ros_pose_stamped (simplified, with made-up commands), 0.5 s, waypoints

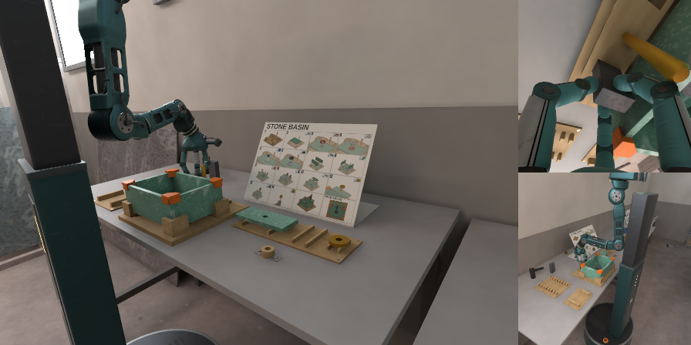R 313 88 98, -10 -5 -99, -99 -9 10, 22, tips 0 -17 151, 18 10 151, -18 10 152. Base. Camera -208 -868 383, 63 73 -26, 74 -66 -7
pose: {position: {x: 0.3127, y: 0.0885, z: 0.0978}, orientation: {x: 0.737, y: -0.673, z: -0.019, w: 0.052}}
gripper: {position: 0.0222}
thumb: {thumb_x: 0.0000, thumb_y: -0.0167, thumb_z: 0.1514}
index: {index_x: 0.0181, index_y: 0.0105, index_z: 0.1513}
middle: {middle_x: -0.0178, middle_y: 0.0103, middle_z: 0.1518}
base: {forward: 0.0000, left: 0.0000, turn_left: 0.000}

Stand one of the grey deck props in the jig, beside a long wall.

pose: {position: {x: 0.3128, y: 0.0885, z: 0.0967}, orientation: {x: 0.737, y: -0.673, z: -0.019, w: 0.053}}
gripper: {position: 0.0314}
thumb: {thumb_x: 0.0000, thumb_y: -0.0225, thumb_z: 0.1515}
index: {index_x: 0.0227, index_y: 0.0134, index_z: 0.1506}
middle: {middle_x: -0.0224, middle_y: 0.0132, middle_z: 0.1511}
base: {forward: 0.0002, left: 0.0000, turn_left: 0.000}
